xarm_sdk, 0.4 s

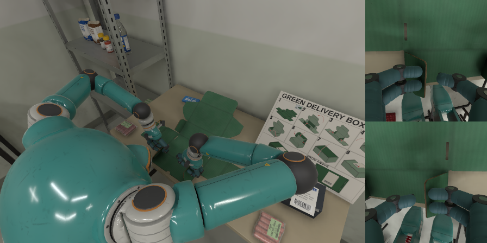R 327 -74 830, 0 28 -96, 1 -96 -28, 18, tips 0 -24 130, 12 11 125, -12 11 126. L 330 90 831, 0 -28 -96, 0 -96 28, 20, tips 0 24 130, 12 -13 127, -12 -13 127. Base. Camera -14 -390 1573, 53 49 -70, 63 -78 -7
right.set_servo_cartesian([327.0, -74.1, 829.5, -163.9, -0.2, 0.5])
right.set_gripper_position(122)
right.move_thumb(0.0, -23.8, 130.1)
right.move_index(11.5, 11.2, 125.4)
right.move_middle(-11.5, 11.5, 126.0)
left.set_servo_cartesian([330.2, 90.0, 831.2, 163.9, -0.1, 0.2])
left.set_gripper_position(137)
left.move_thumb(0.0, 24.1, 129.7)
left.move_index(11.5, -13.3, 127.3)
left.move_middle(-11.5, -13.4, 127.3)
base.move(0.0, 0.0, 0.0)

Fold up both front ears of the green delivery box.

right.set_servo_cartesian([326.9, -45.7, 812.4, -152.6, -0.4, 0.5])
right.set_gripper_position(196)
right.move_thumb(0.0, -24.0, 129.9)
right.move_index(11.5, 22.2, 130.4)
right.move_middle(-11.5, 21.8, 131.3)
left.set_servo_cartesian([329.5, 61.1, 813.4, 152.8, -0.2, 0.6])
left.set_gripper_position(207)
left.move_thumb(0.0, 24.1, 129.3)
left.move_index(11.5, -23.1, 130.5)
left.move_middle(-11.5, -24.6, 131.0)
base.move(-0.1, -0.2, 0.0)
